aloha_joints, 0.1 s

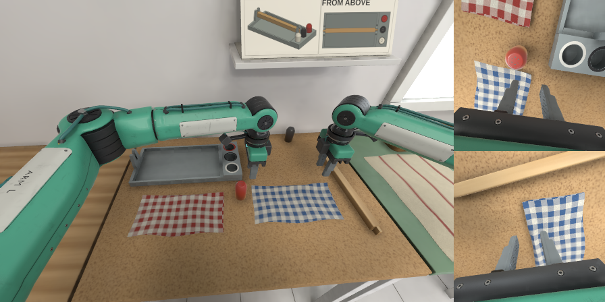R joints 81 64 -80 109 87 -93 -44, 541 -360 100, 0 0 -100, -100 3 0, 36. L joints 90 2 -91 83 90 -89 -10, 548 -122 101, 0 1 -100, 100 -3 0, 36. Torso joints 543. Base. Head -4 42. Camera 139 -9 561, 74 -6 -67, -8 -100 0
[1.568, 0.027, -1.596, 1.449, 1.571, -1.552, -0.178, 0.33, 1.412, 1.121, -1.403, 1.903, 1.512, -1.617, -0.762, 0.33, 0.543, 0.000, 0.000, 0.000, -0.078, 0.729]

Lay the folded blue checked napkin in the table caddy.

[1.532, -0.033, -1.613, 1.381, 1.537, -1.525, -0.185, 0.33, 1.370, 1.156, -1.412, 1.875, 1.481, -1.575, -0.823, 0.33, 0.543, 0.000, 0.000, 0.000, -0.082, 0.729]
